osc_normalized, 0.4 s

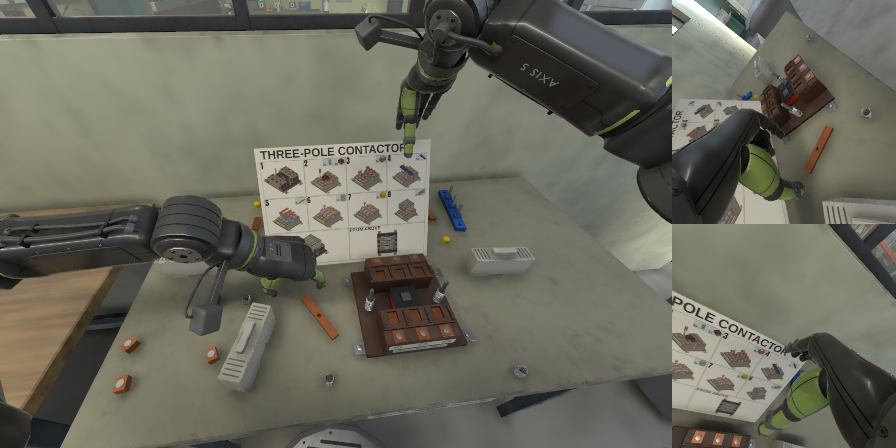R 580 -81 325, 0 0 -100, 100 0 0, 96, tips 15 -12 123, 21 106 124, 4 106 125, -13 107 122, -28 104 102. L 345 103 136, 18 4 -98, -28 96 -1, 47, tips 15 -4 125, 15 -89 126, 6 -43 74, -10 -40 66, -22 -39 60. Base. Camera 105 8 540, 71 7 -70, 9 -100 0

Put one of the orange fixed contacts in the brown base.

[0.000, 0.003, 0.000, 0.000, 0.000, 0.000, -1.00, 0.000, 0.000, 0.000, 0.000, 0.000, 0.000, 0.000, 0.000, 0.000, 0.000, 0.000, 0.000, 0.000, 0.000, 0.000, -0.236, 0.598, -0.077, -0.023, 0.079, 0.049, 0.02, 0.000, 0.000, 0.000, 0.000, 0.000, 0.000, 0.000, 0.000, 0.000, 0.000, 0.000, 0.000, 0.000, 0.000, 0.000, 0.000, 0.000, 0.000]
